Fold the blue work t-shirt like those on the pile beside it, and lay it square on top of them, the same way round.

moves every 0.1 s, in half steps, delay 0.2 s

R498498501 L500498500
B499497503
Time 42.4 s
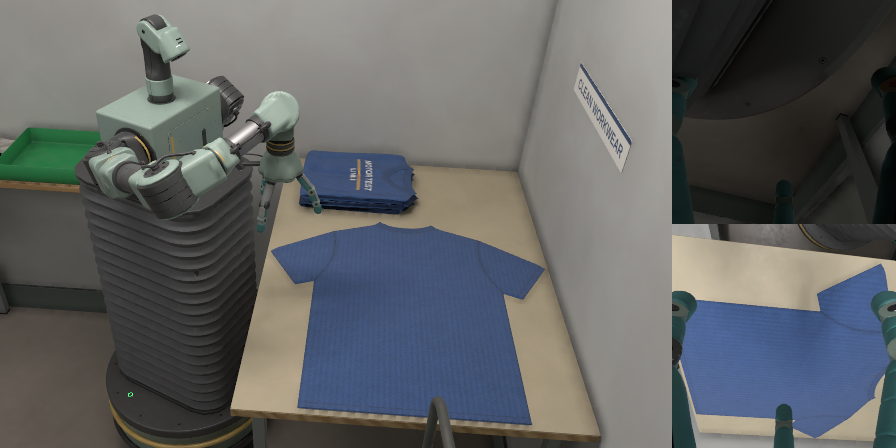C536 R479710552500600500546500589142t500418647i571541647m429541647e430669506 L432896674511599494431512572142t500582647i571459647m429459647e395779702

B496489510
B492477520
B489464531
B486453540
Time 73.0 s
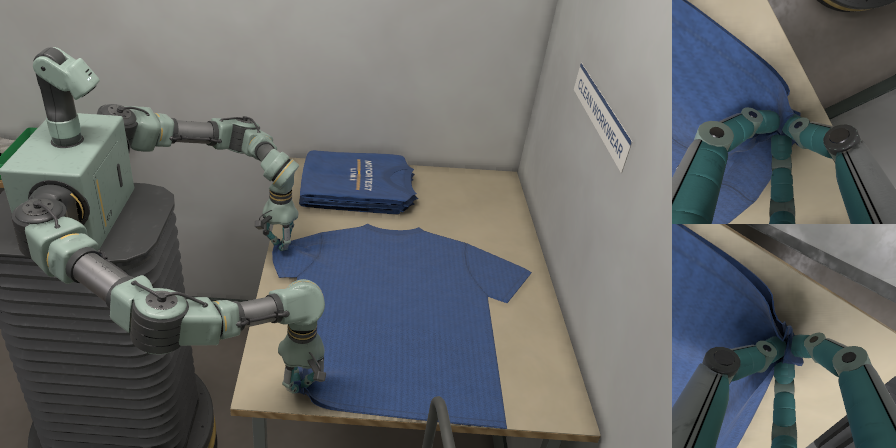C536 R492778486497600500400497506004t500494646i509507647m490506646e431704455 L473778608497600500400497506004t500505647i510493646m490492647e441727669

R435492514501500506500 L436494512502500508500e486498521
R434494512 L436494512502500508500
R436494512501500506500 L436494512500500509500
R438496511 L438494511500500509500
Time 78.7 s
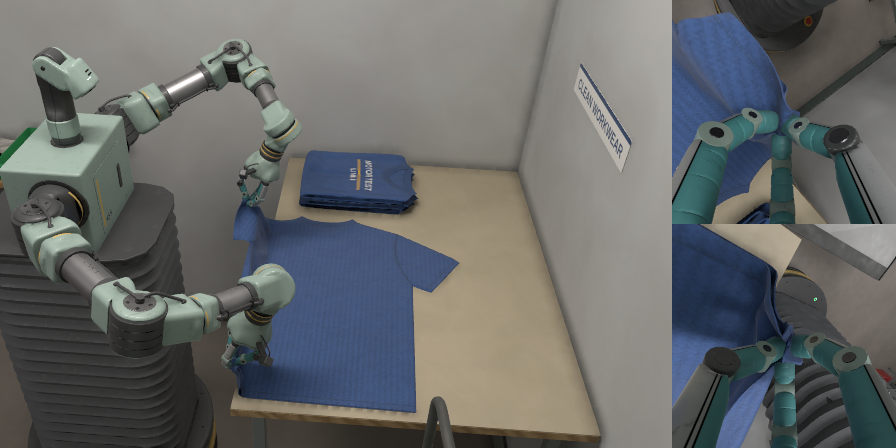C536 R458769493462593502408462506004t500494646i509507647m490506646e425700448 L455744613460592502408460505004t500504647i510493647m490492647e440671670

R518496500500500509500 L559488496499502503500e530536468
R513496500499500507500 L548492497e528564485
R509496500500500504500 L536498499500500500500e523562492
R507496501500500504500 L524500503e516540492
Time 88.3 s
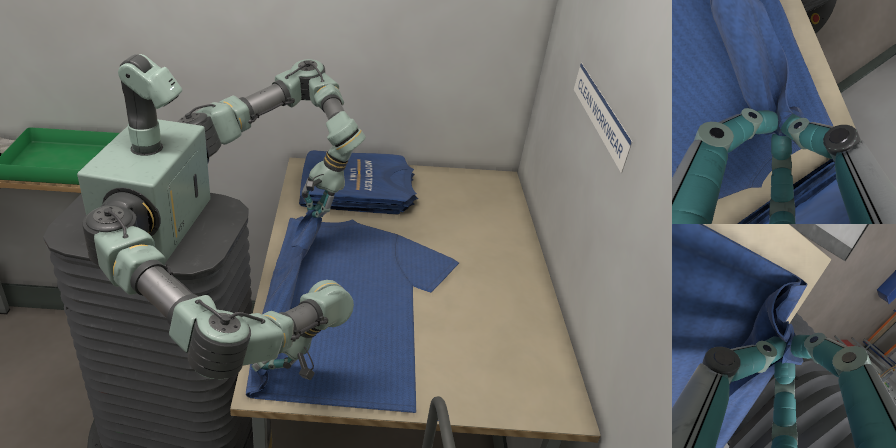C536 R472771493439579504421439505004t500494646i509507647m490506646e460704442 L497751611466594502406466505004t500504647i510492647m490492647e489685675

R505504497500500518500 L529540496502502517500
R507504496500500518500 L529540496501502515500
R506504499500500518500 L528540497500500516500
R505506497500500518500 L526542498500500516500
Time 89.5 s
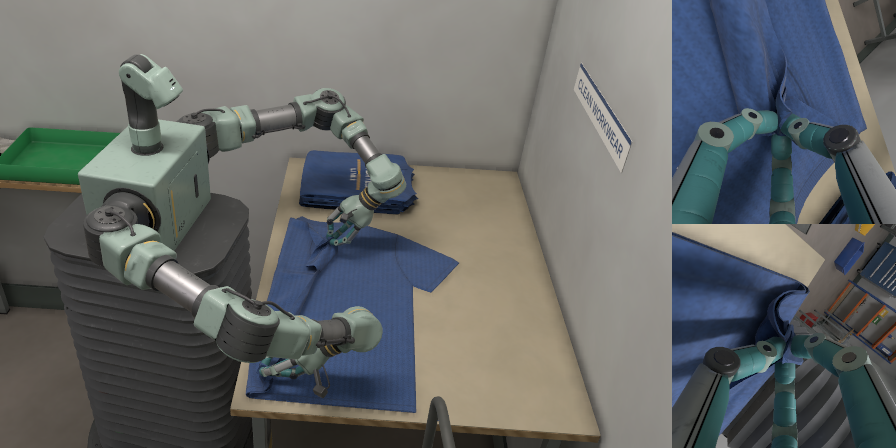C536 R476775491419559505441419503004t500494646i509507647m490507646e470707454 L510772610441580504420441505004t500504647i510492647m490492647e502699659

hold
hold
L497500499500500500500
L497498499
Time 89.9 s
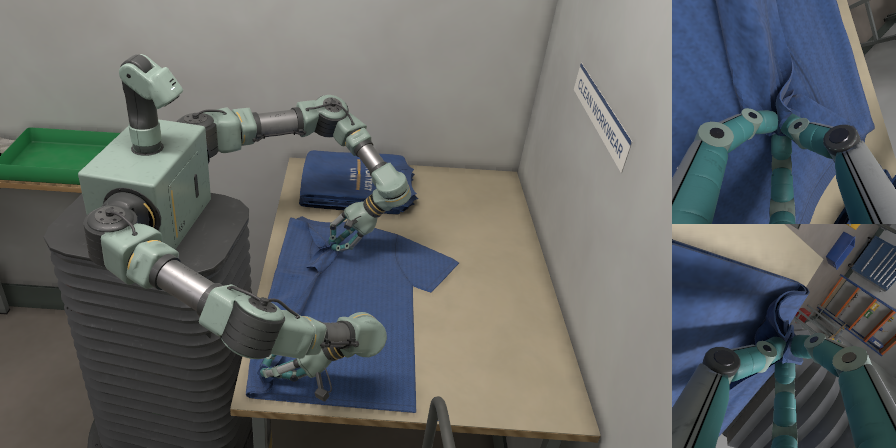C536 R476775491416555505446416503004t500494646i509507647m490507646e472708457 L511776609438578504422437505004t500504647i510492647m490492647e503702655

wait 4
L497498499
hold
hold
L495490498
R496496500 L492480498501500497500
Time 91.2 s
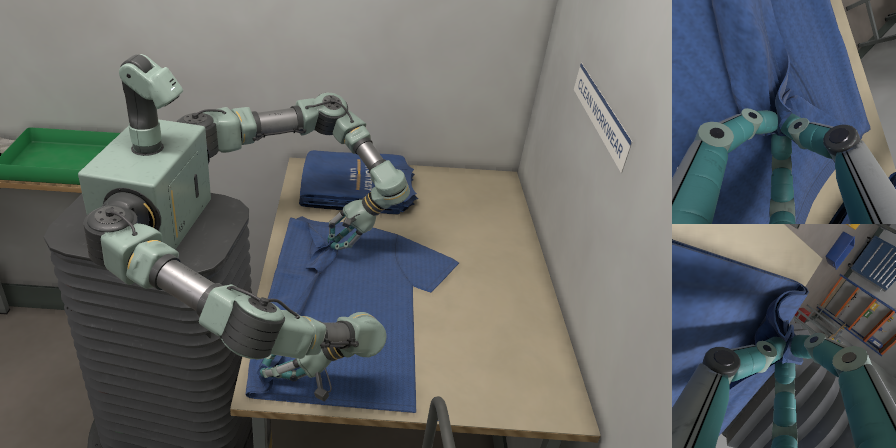C536 R476775491416555505446416503004t500494646i509507647m490507646e472708457 L510773609439579504421438505004t500504647i510492647m490492647e503701656

R488490502500500496500 L460434497500500487500
R487490500 L455434497498500488500
R487490500500502496500 L452436496498500488500
R487490500 L448438496499500489500
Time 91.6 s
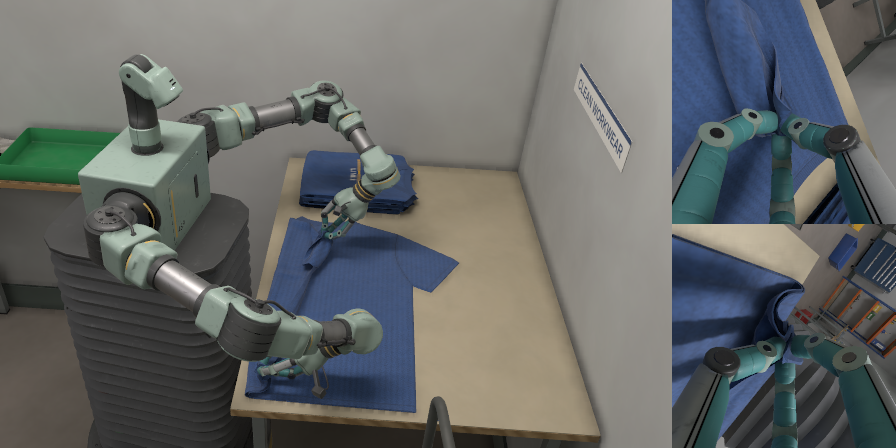C536 R475774492418556505444417503004t500494646i509507647m490507646e471707455 L505764609444583504418444505004t500504647i510492647m490492647e500695661

R485488501500500496500 L444440496499500489500
R485488501500500496500 L439442496500500491500
R484490500 L436450498500500491500
R484492500500500496500 L436458498500500491500
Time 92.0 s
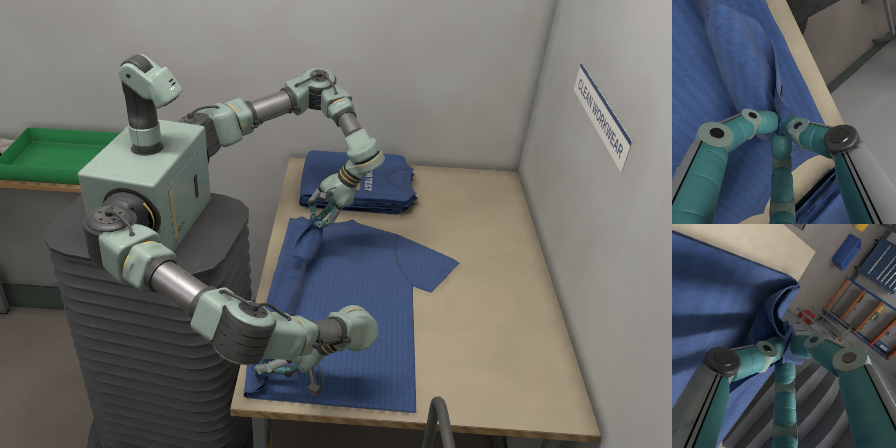C536 R473772492419558505442419503004t500494646i509507647m490507646e469707453 L497755608450586503414449506004t500504647i510492647m490492647e496688667

R482494500 L434470499500500491500
R482494500500500496500 L436480500
R482494500500500496500 L436488500500500496500
R482496500500500496500 L436492500500500496500
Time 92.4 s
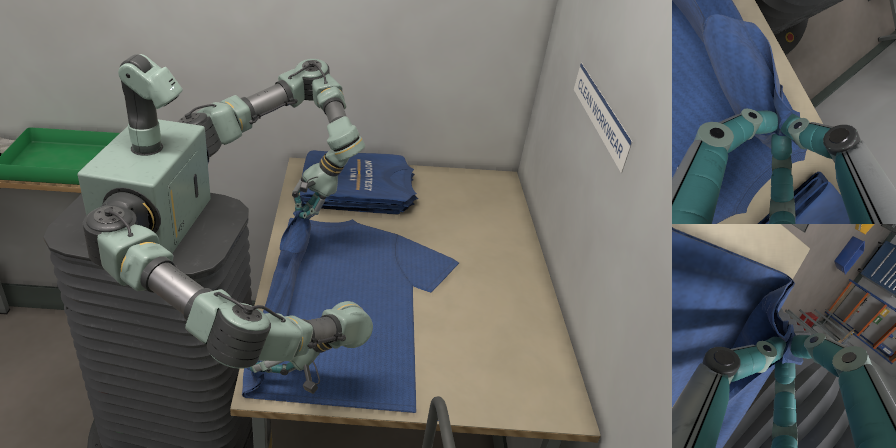C536 R471771492420560505440420504004t500494646i509507647m490507646e467706450 L487748608454589503411454506004t500504647i510492647m490492647e492683671

R482496500500500496500 L441494500
R483498502 L448496500500500496500
R485496501 L460496501
R489498501499500498500 L470498503
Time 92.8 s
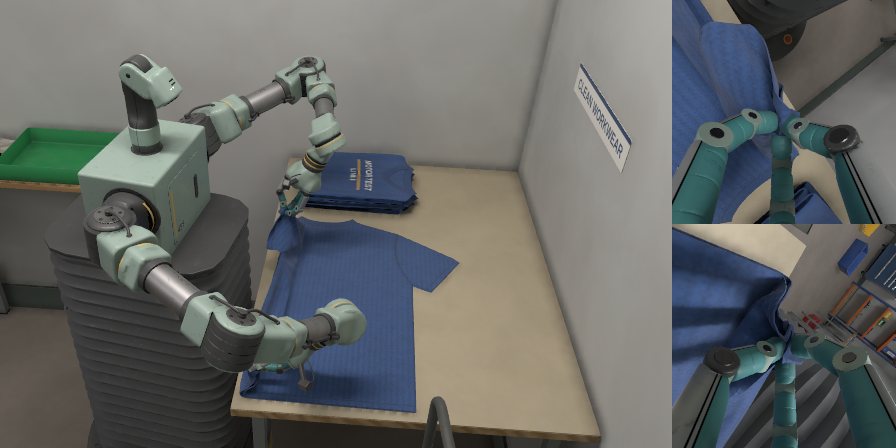C536 R468771492422562505438422504004t500494646i509507647m490507646e465706448 L478748608457590503410457506004t500504647i510492647m490492647e489682674

hold
L489498501
hold
hold
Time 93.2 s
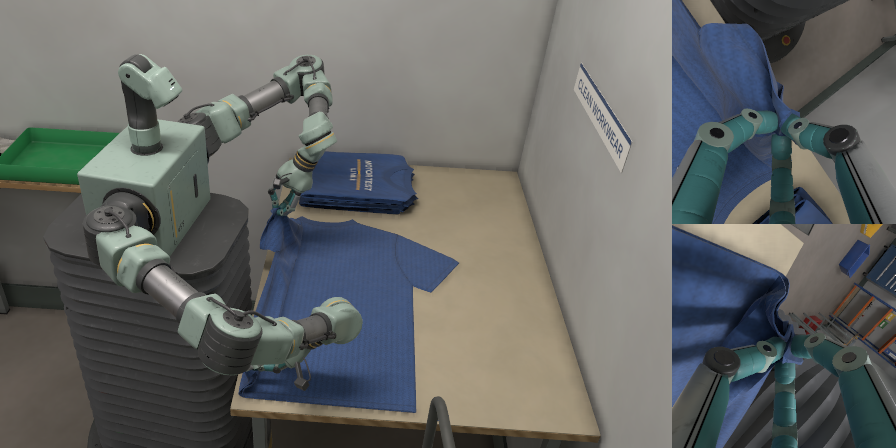C536 R467771492422563505437422504004t500494646i509507647m490507646e464706447 L473748608458591503410458506004t500504647i510492647m490492647e488682675

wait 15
R497496499 L496494500
L492490502
R496494500 L489486506
R496494500 L486482508
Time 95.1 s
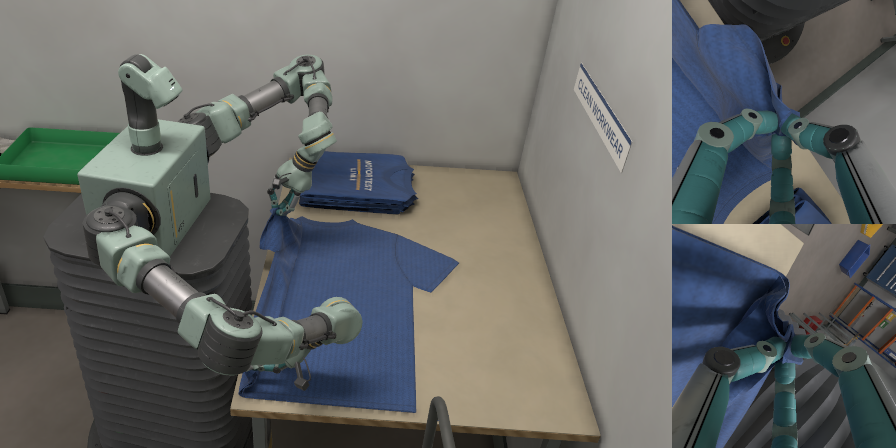C536 R467771492422563505437422504004t500494646i509507647m490507646e464706446 L473747608457590503410457506004t500504647i510492647m490492647e488682675

R494492501 L484480508
L481478508
R495492498 L481478508e491498509
R495494498 L484478508
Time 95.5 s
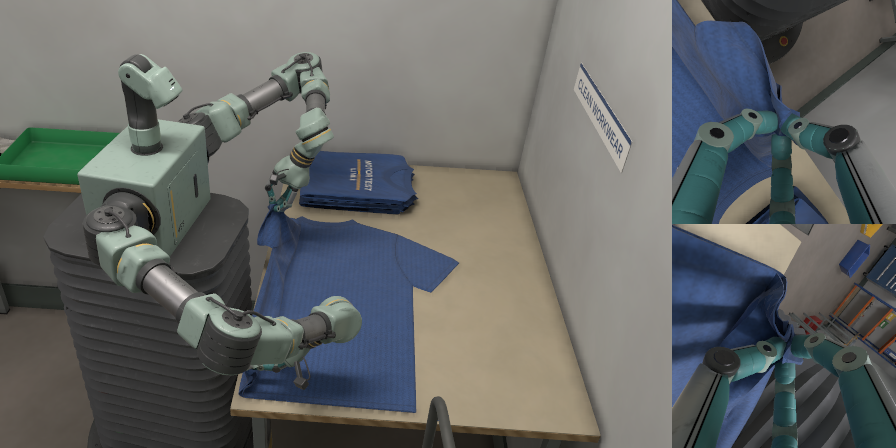C536 R466770492422563505437422504004t500494646i509507647m490507646e463706446 L471745609457590503410457506004t500504647i510492647m490492647e487680676

R495494498 L486482508
R496494500 L488484507
hold
hold
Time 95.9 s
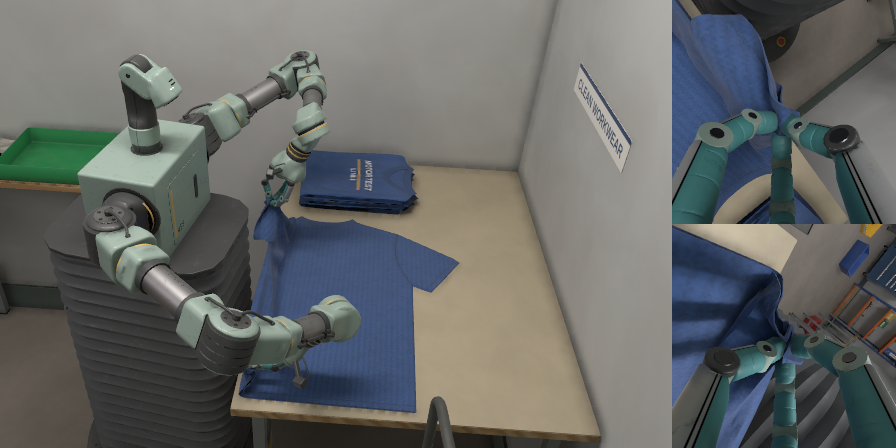C536 R466770492422563505437422504004t500494646i509507647m490507646e463706446 L469742611458591503410457506004t500504647i510492647m490492647e485680678

hold
hold
hold
hold
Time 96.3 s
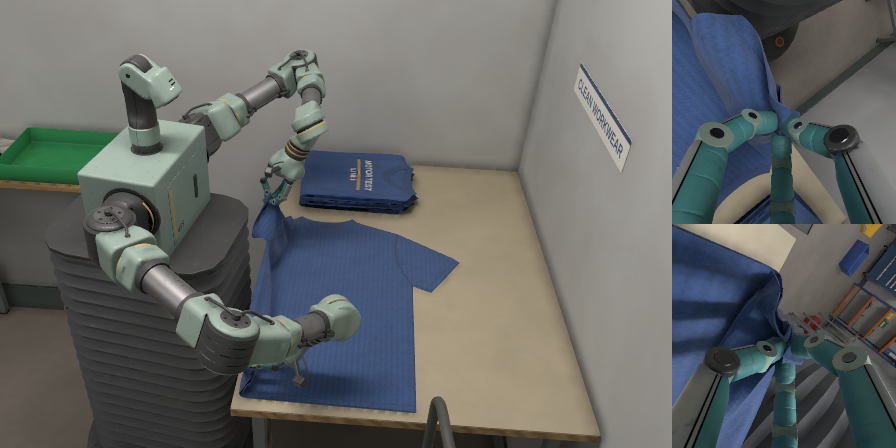C536 R466769492422563505437422504004t500494646i509507647m490507646e463705446 L468741611457590503410457506004t500504647i510492647m490492647e484679678

hold
L497498499499500498500
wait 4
L502500499
R498500501 L506506499501500502500
R500502500 L514512497499500503500
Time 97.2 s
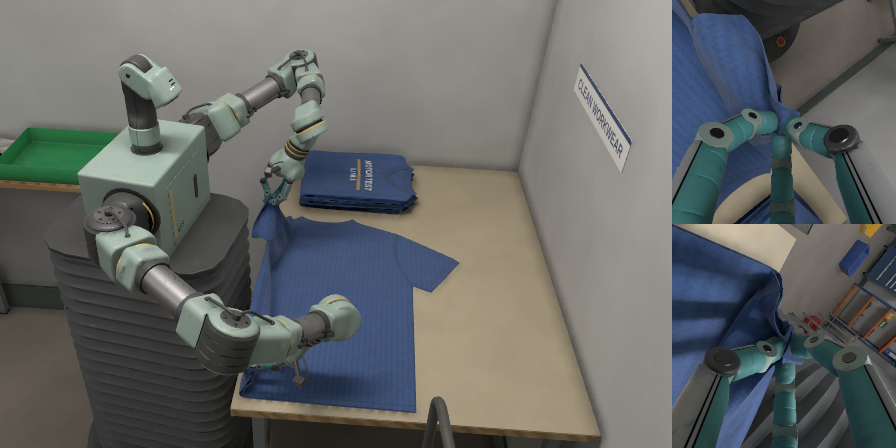C536 R466769492422563505437422504004t500494646i509507647m490507646e463705446 L468741611458591502409458506004t500504647i510492647m490492647e484679679

R502504499 L519520497500500504500
R504504498501500502500 L527526495500500504500
R504504500 L531532495500500504500
R504506500500500504500 L537536494500500504500
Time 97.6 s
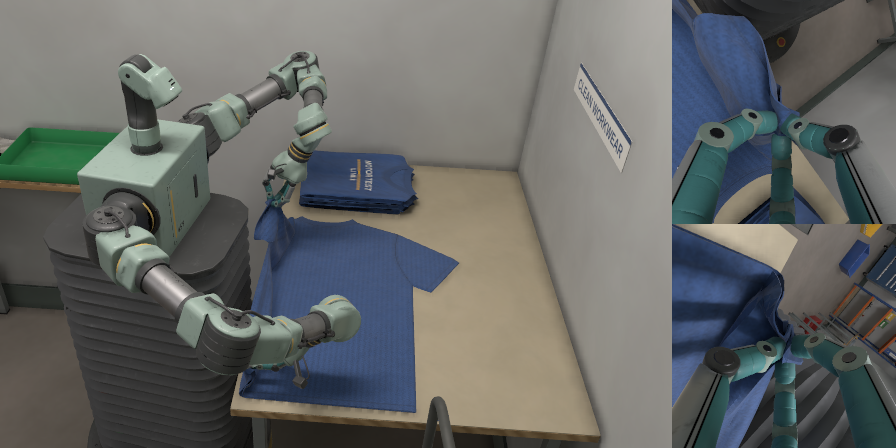C536 R466770492422563505437422504004t500494646i509507647m490507646e463706446 L470743611457590502410457506004t500504647i510492647m490492647e485681678

R506506499 L540540494500500504500
R506508499 L542542494500500504500
R506506499501500502500 L545542494501500506500
R507506501501500502500 L545540494501500506500
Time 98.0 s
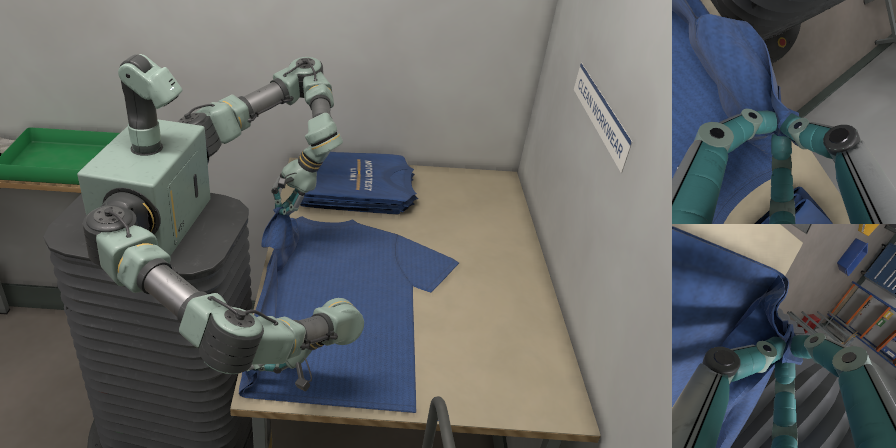C536 R467771492421561505439421504004t500494646i509507647m490507646e464706447 L476749610454589502411454506004t500504647i510492647m490492647e488684676

R509506500500500504500 L545540494501500506500
R509506500 L545540494498500505500
R508506498500500504500 L545540494499500507500
R506504499 L546538496499500507500
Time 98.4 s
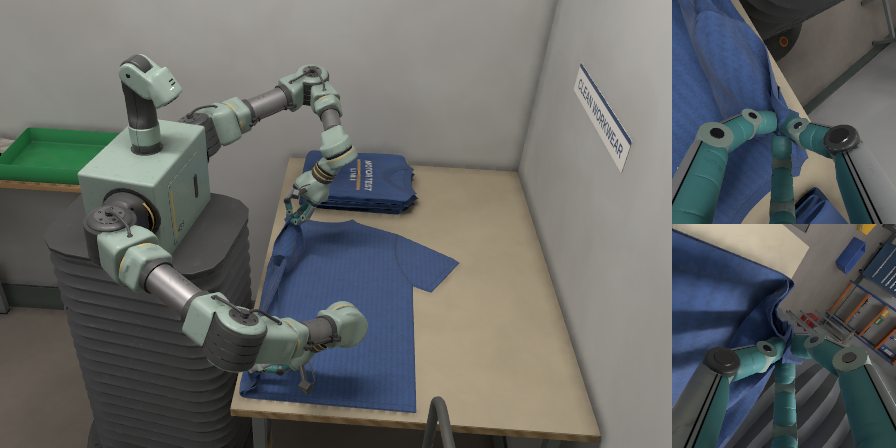C536 R469772492420560505440420503004t500494646i509507647m490507646e466707449 L483756609450587503413450505004t500504647i510492647m490492647e492689672

R506504499 L546538496502500508500
R506504499501500502500 L546538496502500508500
R508506498500500504500 L546538496500500509500
R509506500 L547538495500500509500
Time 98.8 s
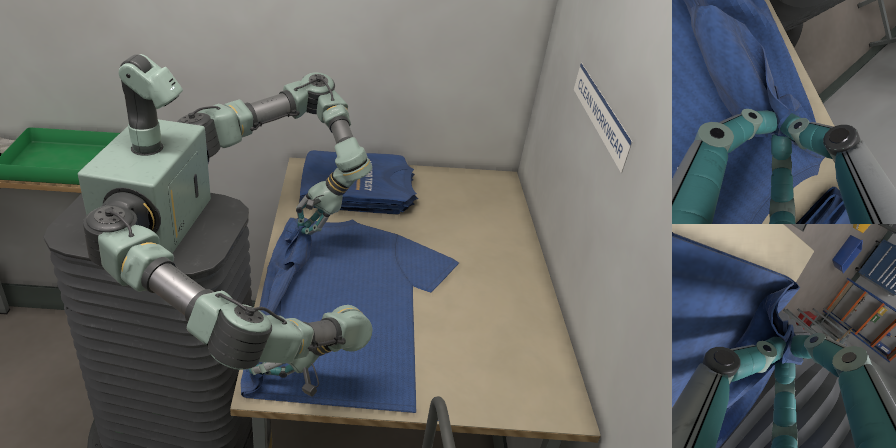C536 R470774492419559505442419503004t500494646i509507647m490507646e467708451 L491763608447584503416446506004t500504647i510492647m490492647e495693669

R509504500500500504500 L546538496500500509500
R509504500 L545536494499500507500
R508502498 L543534495501500506500
R506502499499500503500 L537530496501500506500
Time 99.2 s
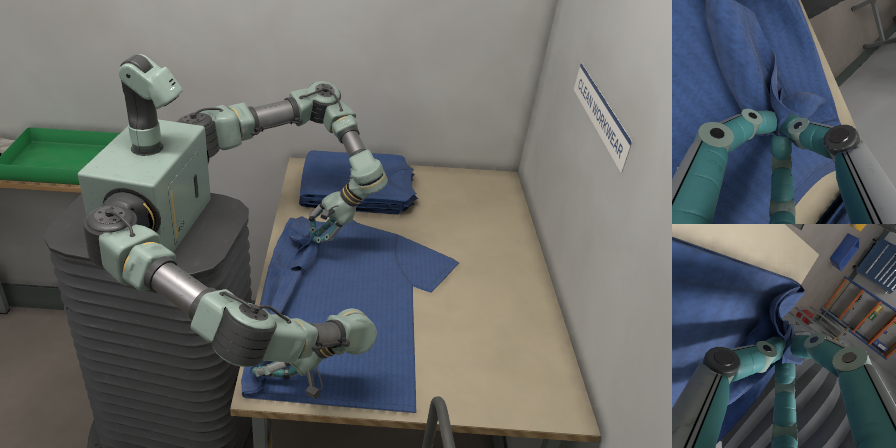C536 R472775492418557505443418503004t500494646i509507647m490507646e469708453 L499769607442581503419442505004t500504647i510492647m490492647e499697663

R504502500 L532524496501500506500
L524518498
R502500499501500502500 L517512498
L509506500
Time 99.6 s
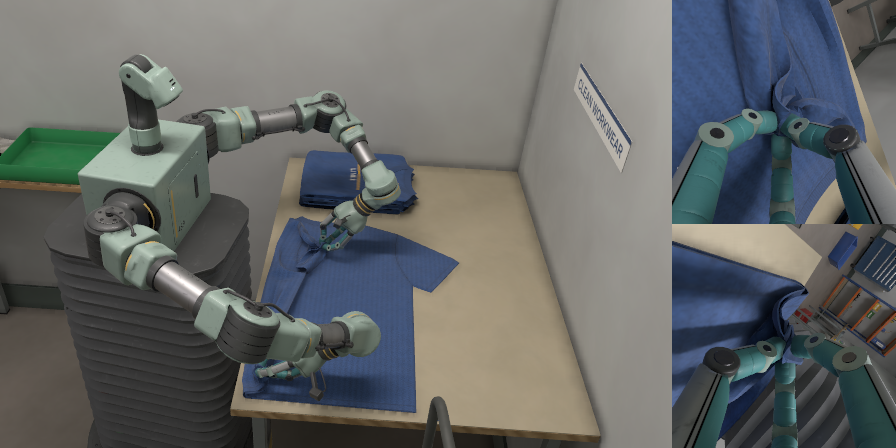C536 R474775492417555505445417504004t500494646i509507647m490507646e470708455 L505775607438579503421438505004t500504647i510492647m490492647e502701657

L503502501500500500500
hold
hold
hold
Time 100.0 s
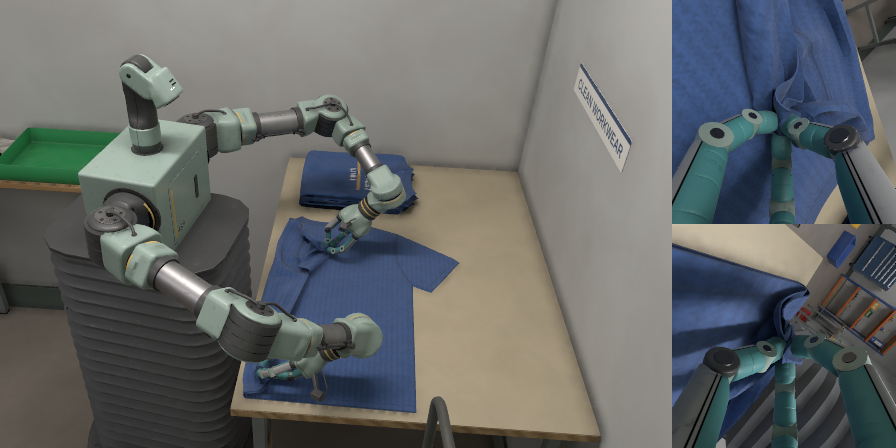C536 R474776491416555506445416503004t500494646i509507647m490507646e471709456 L508776607438578503422438505004t500504647i510492647m490492647e503702655

hold
L504498498
L507498496
L513498495501500502500
R499498498 L518500495
L520500496502500504500
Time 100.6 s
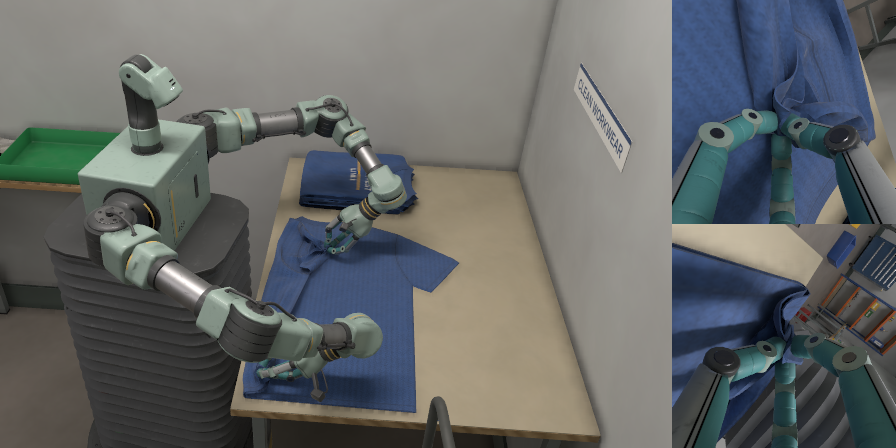C536 R474776491416555506445416503004t500494646i509507647m490507646e471709456 L509777607437578503422437505004t500504647i510492647m490492647e504702655

R501498497 L520500496
L518500495
L513498495
L508498498
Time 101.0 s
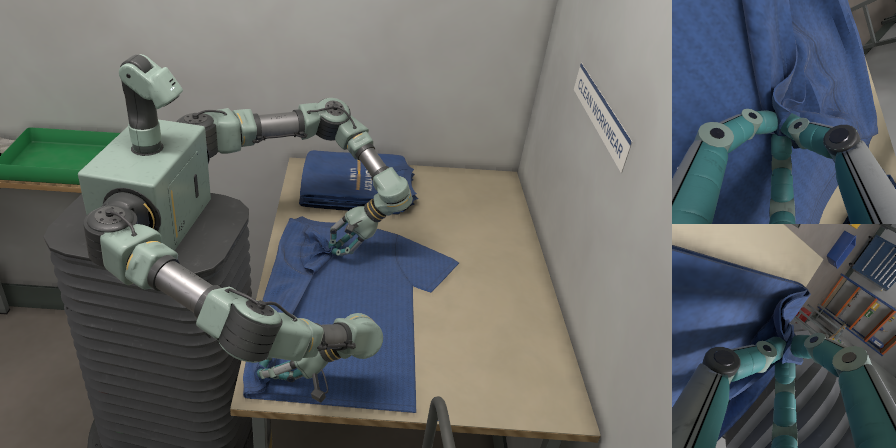C536 R475776491416555506445416503004t500494646i509507647m490507646e471709456 L512777606436577504423436505004t500504647i510492647m490492647e505703651

hold
L500498500500500500500
hold
hold
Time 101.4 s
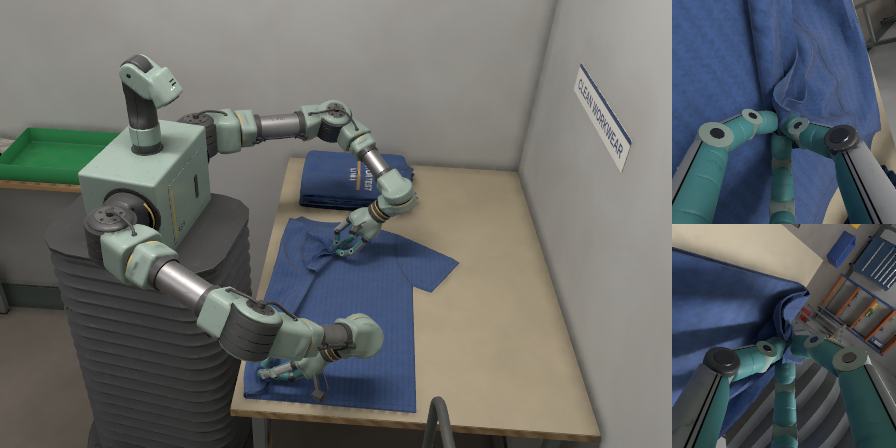C536 R475776491416555506445416503004t500494646i509507647m490507646e471708456 L514777606436577504423436505004t500504647i510492647m490492647e506703650

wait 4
Rt500521486i474483478m526484479 Lt500479485i473518478m527518478
Rt500503494i490492490m510493491 Lt500498494i490508490m510509490
R497496499t500485500i508503499m492504499 Lt500517499i509497498m491498498
Rt500480501i514507501m486508501 Lt500522500i515493500m485493500
R498496501499500498500t500479502i517509502m484510502 Lt500523501i518490502m483490502
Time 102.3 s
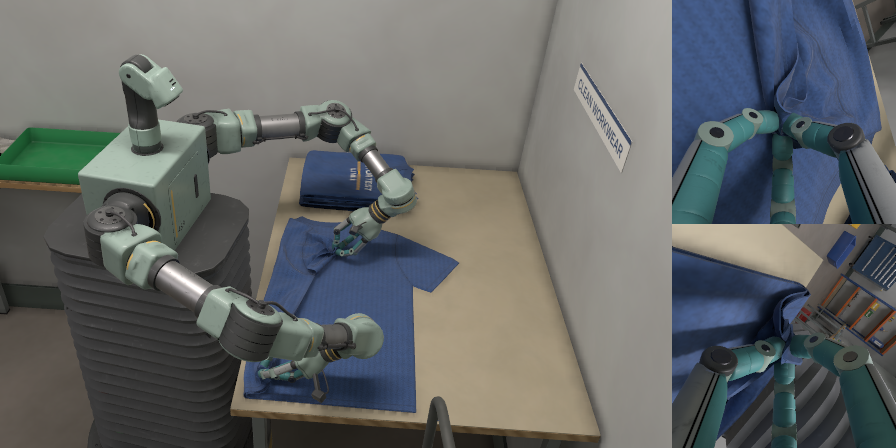C536 R475776491416555506445416503005t500492645i509506645m490505645e471708456 L514777605436577504424436505005t500507645i510494645m490493645e506703649

R498496501t500490501i510506501m490506502 L498496501t500511501i510494502m490494502
R500496500t500498500i503502500m497502500 L500496500t500503501m497498501
R499494498499500498500 Lt500500501i499500500m501500500
R500494500m501499500 L502496499t500496499i494504498m507504498
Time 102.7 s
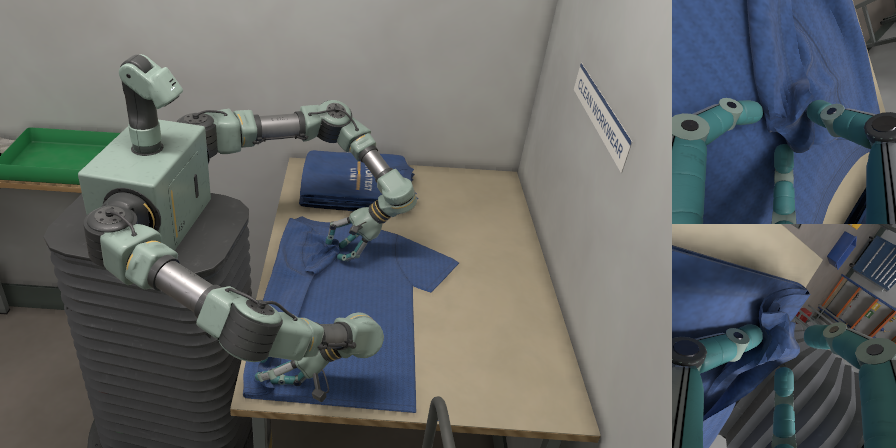C536 R475775491417555505445417504041t500471647i524514646m475514647e471708456 L514777606436577504424436505043t500530646i525485646m475485646e506703649

R500494500499500498500t500504498i495497498m505497498 L502496499499502498500t500492497i489507496m511507496
R500496500t500501500i500499500m501500500 L502494499i491505497m509505497
R502496499501500497500i501500501 L502494499t500497499i497502499m503502499
R502496499500500496500i502501501m498501501 L502494499501500497500t500500501i501499501m499499501
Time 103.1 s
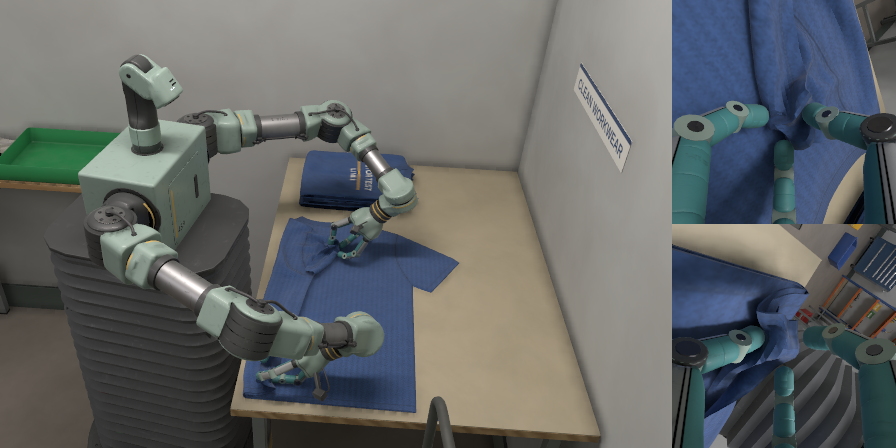C536 R476775491417556505444417504035t500474646i522513646m478513646e471708456 L515777605436577504423436505027t500524645i518490644m482490644e506703649

R504494500499500494500 L504496500500500496500t500502502i503499502m498499502
R506494499498500492500 L506496499500500491500i503498502m497498502
R511496499499500489500 L511496499500500487500m498499501
R515496499500500487500 L515494499499500485500t500504501i506496502m493496502
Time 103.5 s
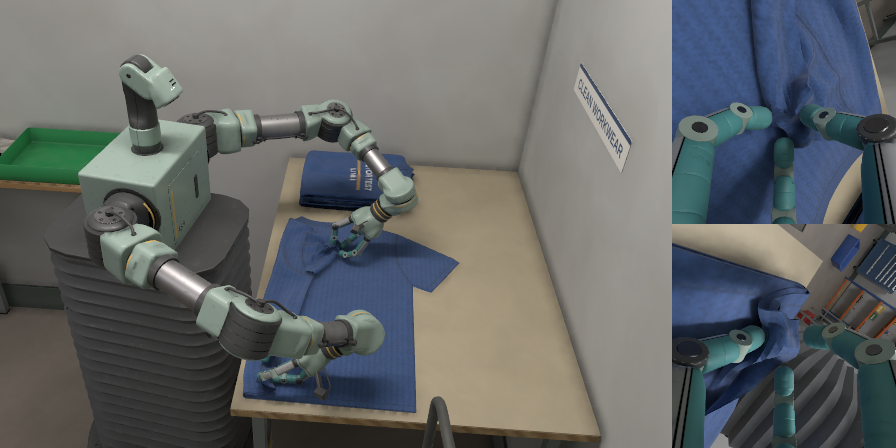C536 R476775491418558505442418504038t500473646i523513647m477513646e471707456 L516777605437578504422437505027t500524646i518490645m483490645e506703649

R522496499500500484500 L522494499500500482500i506497501m494496501
R529496498500500482500 L526494498498500483500
R533496498498500483500 L530494497500500482500
R537496496499500485500 L533494498498500483500t500501500
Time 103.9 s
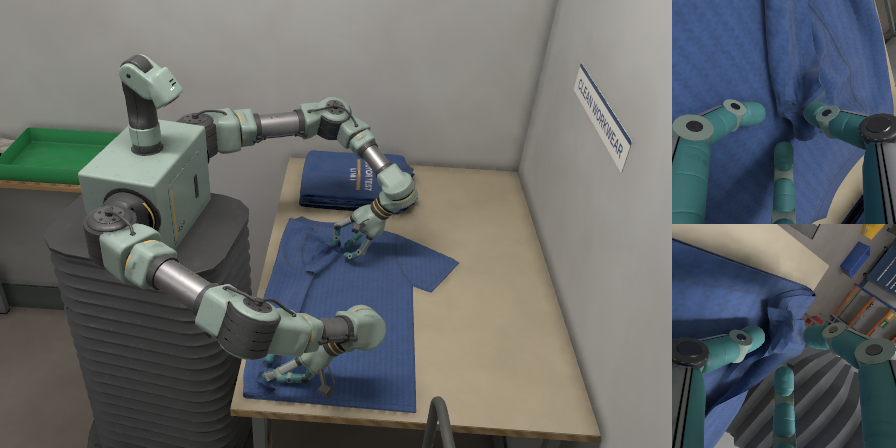C536 R480774491423564505437423504038t500473646i523513647m477513646e471706455 L519776605444583504417444506038t500528647i523487646m477486647e506702650

R539496497499498485500 L535494497500500482500m499500500
R539494497500498482500 L537494496500500482500
R540494499500498482500 L537492496500502482500
R540490499503494476500 L539488497496510480500
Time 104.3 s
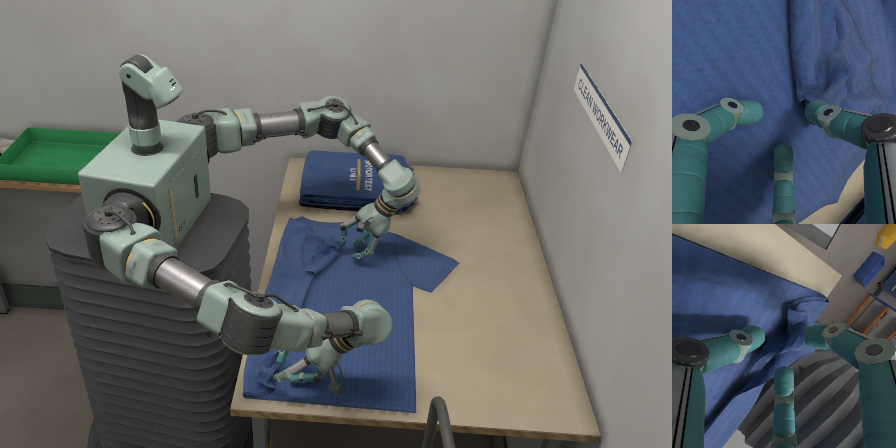C536 R486774490429570504430429505038t500473646i523513647m477513646e471704456 L525776605452588503412452506041t500529647i525486646m475486647e505701651

R543486500505488468500 L539484497492518477500
R546478501507484462500 L544476497491524475500
R548472501507482462500 L546470496490526473500
R550468500507482462500 L548464497490526473500
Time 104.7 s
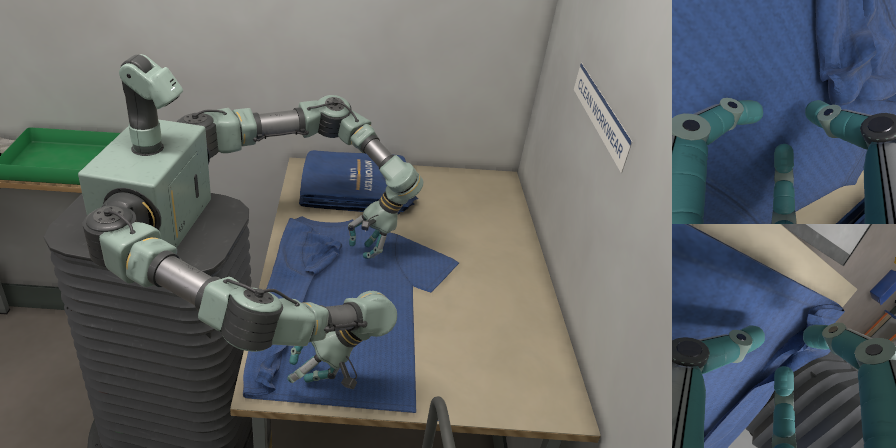C536 R494773490439579503421439501038t500473646i523513647m477513646e472702456 L532775604463593503408463512041t500529647i525486646m475486647e506700650

R550466500508482464500 L548462497491526475500
R548464501507484467500 L546462496492524477500
R544466502507484471500 L541462496494520480500
R537470501505488475500 L535466497493518483500
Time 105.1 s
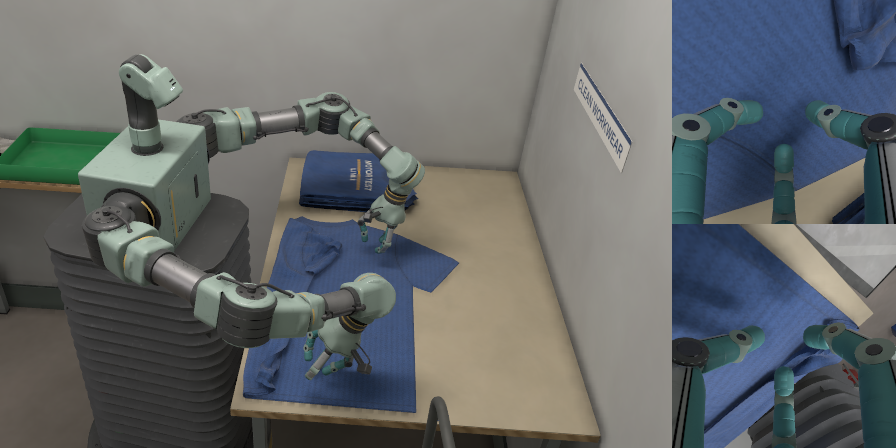C536 R503769490457590501410457490038t500473646i523513647m477513646e470698454 L540770604477597503407477528041t500529647i525486646m475486647e505698652

R532474501505490479500 L530470497494514485500
R523478501502492483500 L524476498496512488500
R519484501502494487500 L518482500497508490500
R510490502 L509488500
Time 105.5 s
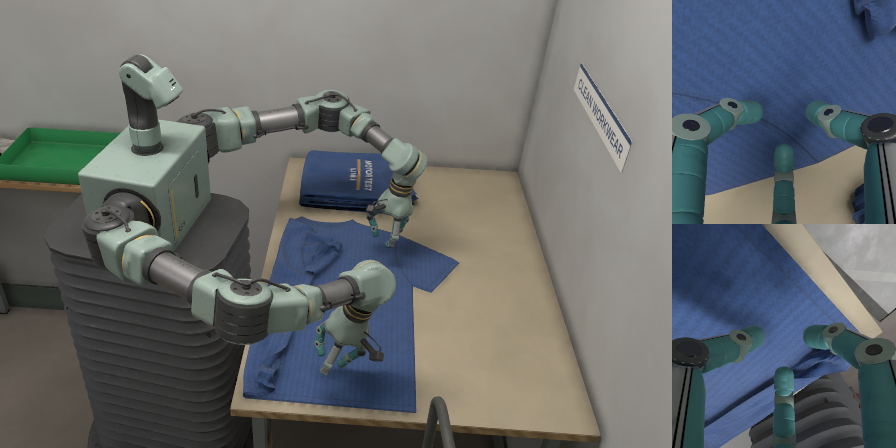C536 R510765490470595501406470482038t500473646i523513647m477513646e469694453 L547765603486599501408487538041t500529647i525486646m475486647e505697652

R504494500
hold
hold
hold
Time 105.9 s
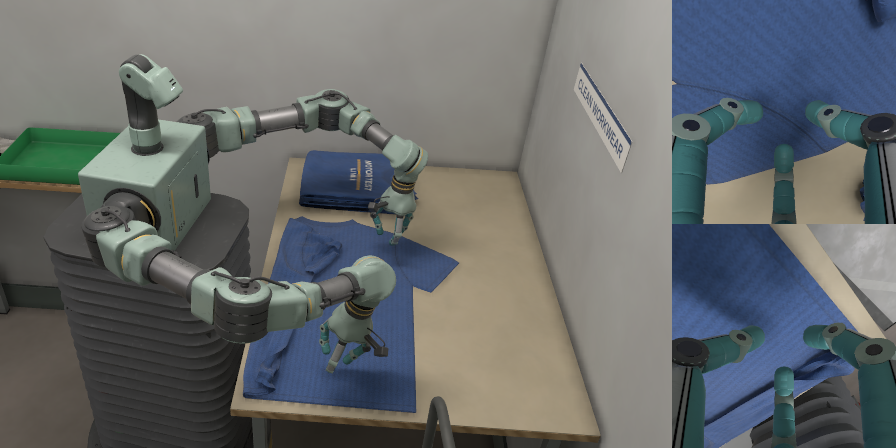C536 R512763491474596501405474480038t500473646i523513647m477513646e469693452 L549763603489599501409490540041t500529647i525486646m475486647e505696652

R494498501500498500500t500494500i505503500m495503500 L491496500501500502500t500508500i507495500m493496500
R489496501502494499500 L482496500t500516500i514491500m486492500
R482496500503490501500t500495500 L470494500502498504500
R478494501505488502500m498501500 L460492501503496505500
R469494501505484502500i501501500 L447490503504494507500
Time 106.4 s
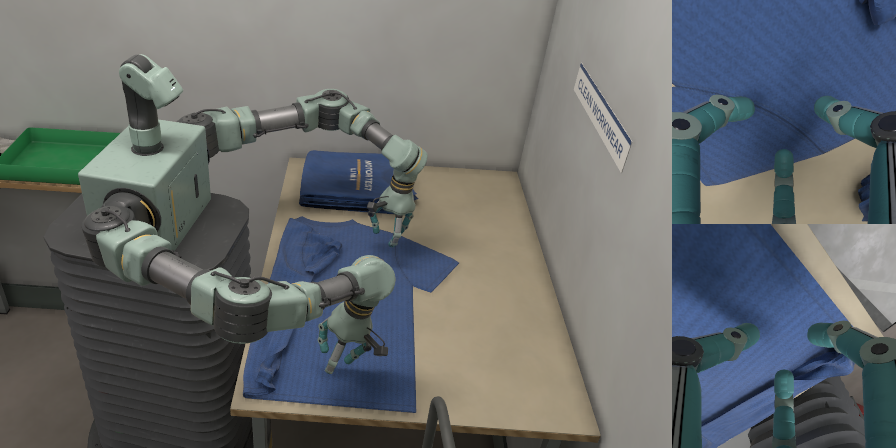C536 R511763491474597501406475478047t500468646i527515647m473516646e468693452 L548763603489599501409489540062t500540647i533480647m466481647e505696653

R464492501506482503500 L437490504505492509500t500501500
R455492501508478502500 L428492505506492511500i501500500
R449494502509476504500 L420492504507492512500
R445494502509474504500 L416492504507492512500
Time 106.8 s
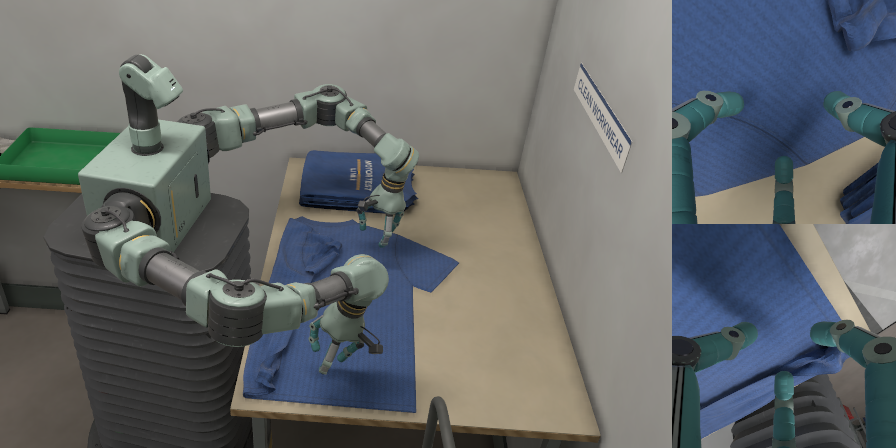C536 R507762491473596501408474469050t500467647i529516647m472516646e467693450 L539762604485599502408485537073t500545647i538477646m461478647e503694656

R443494503509472504500 L416492504507490512500
R440496502509472504500 L416494504507490512500
R440496502509472504500 L416496504505490513500
R437498502509474504500 L416496504505492513500
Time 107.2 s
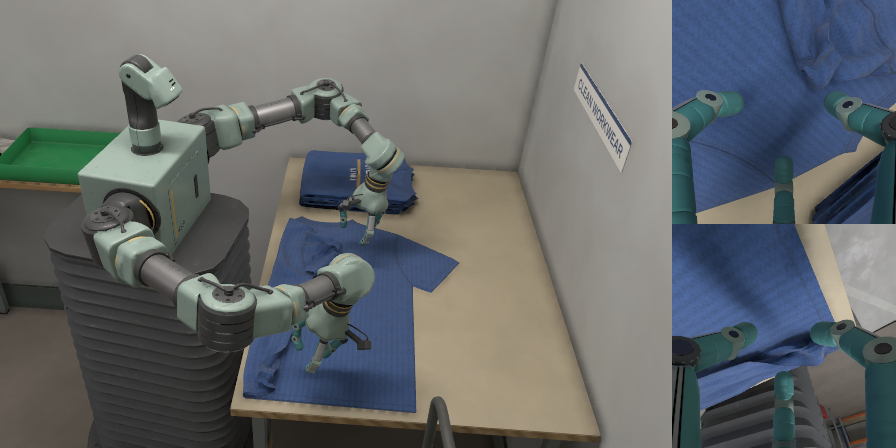C536 R498762491470595502415474455050t500467647i529517647m472516646e463692446 L526761605478598505408478531073t500545647i539478646m461478647e501692659

R437496502509474504500 L416496504505492513500
R436498503509474504500 L418496503507492512500
R433498502509474504500 L416498504507492512500
R431498503510474502500 L412500504505494509500e491504514
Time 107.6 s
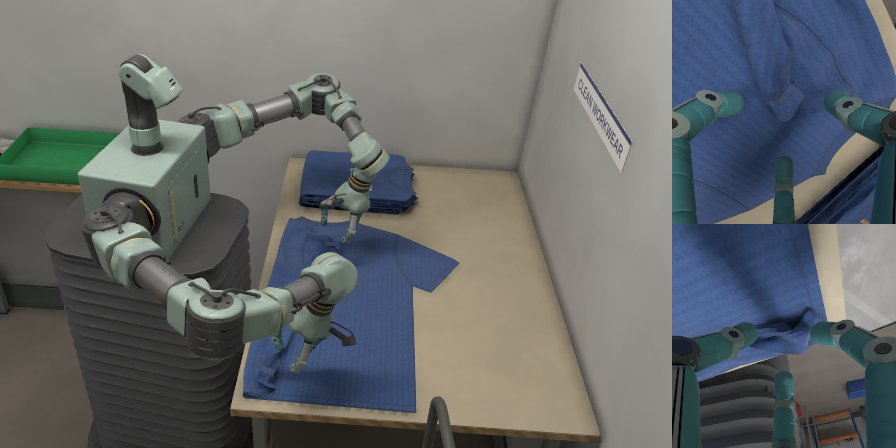C536 R489762492468595502423475441050t500467647i529517647m472516646e459692442 L513761605471596507408471526073t500545647i539478646m461478647e499690663

R426500501510474502500 L407502504e487512523
R417504501510472502500 L403508504e485512524
R409510499510472502500 L402512503e488514520
R412516497510472502500 L411518502
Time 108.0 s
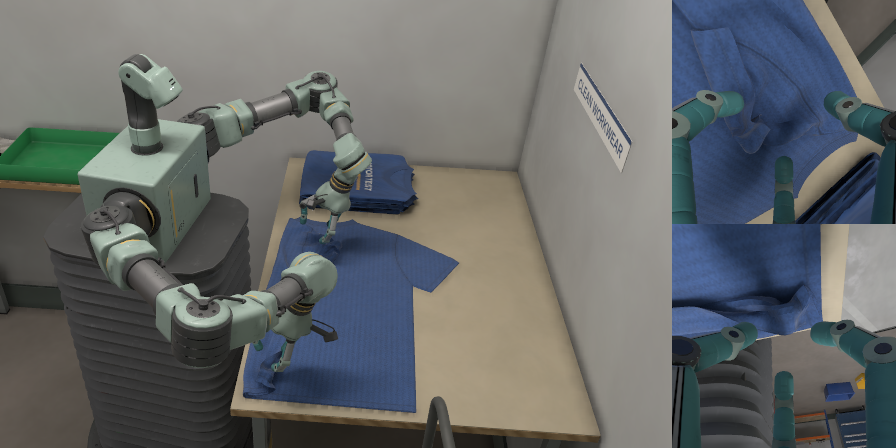C536 R478762492467594502433478429050t500467647i529517647m472516646e454692438 L499761606467594508409466522073t500545647i539478646m461478647e497689666

R424522498509474500500 L426522501
R449530498507480501500 L448530500
R472538499504488500500 L470538503
R490544498 L485544501
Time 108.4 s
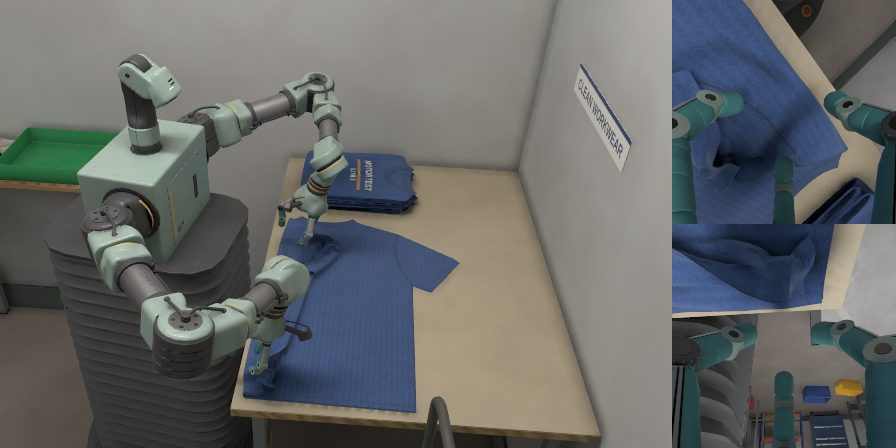C536 R464765492466594502445482419050t500467647i529517647m472516646e448694433 L485765606467594508409466522073t500545647i539478646m461478647e495692669

R497546499 L494548501
R500542500 L496542500
R500534500 L496534500
R498520501
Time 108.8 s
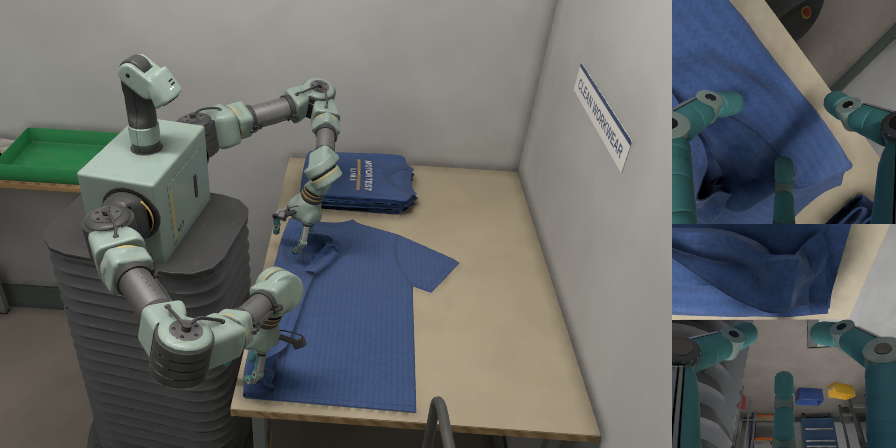C536 R462772491466594502448483416050t500467647i529517647m472516646e447699432 L482772606466594508409466522073t500545647i539478646m461478647e495696669

hold
L498502501
hold
hold
